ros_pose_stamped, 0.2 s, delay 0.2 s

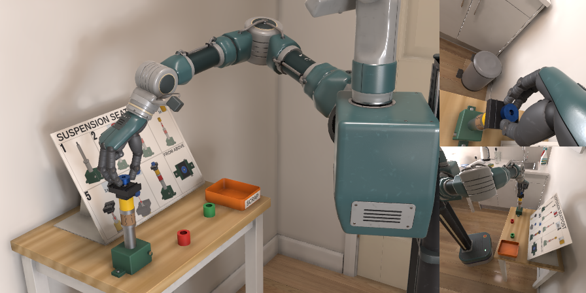R 553 -66 982, 2 -2 -100, 67 74 0, 20, tips 15 29 124, 24 63 125, 6 64 125, -10 41 56, -22 41 51. Base. Camera 136 979 1469, 18 -92 -36, -98 -18 -3
pose: {position: {x: 0.5535, y: -0.0660, z: 0.9817}, orientation: {x: 0.360, y: 0.933, z: -0.006, w: 0.012}}
gripper: {position: 0.0203}
thumb: {thumb_x: 0.0148, thumb_y: 0.0286, thumb_z: 0.1237}
index: {index_x: 0.0236, index_y: 0.0633, index_z: 0.1250}
middle: {middle_x: 0.0061, middle_y: 0.0645, middle_z: 0.1253}
ring: {ring_x: -0.0097, ring_y: 0.0415, ring_z: 0.0565}
little: {little_x: -0.0219, little_y: 0.0413, little_z: 0.0512}
base: {forward: 0.0000, left: 0.0000, turn_left: 0.000}

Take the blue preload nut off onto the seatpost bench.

pose: {position: {x: 0.5547, y: -0.0675, z: 0.9791}, orientation: {x: 0.005, y: 1.000, z: -0.006, w: 0.005}}
gripper: {position: 0.0056}
thumb: {thumb_x: 0.0147, thumb_y: 0.0411, thumb_z: 0.1200}
index: {index_x: 0.0228, index_y: 0.0582, index_z: 0.1233}
middle: {middle_x: 0.0060, middle_y: 0.0575, middle_z: 0.1230}
ring: {ring_x: -0.0107, ring_y: 0.0435, ring_z: 0.0555}
little: {little_x: -0.0214, little_y: 0.0406, little_z: 0.0516}
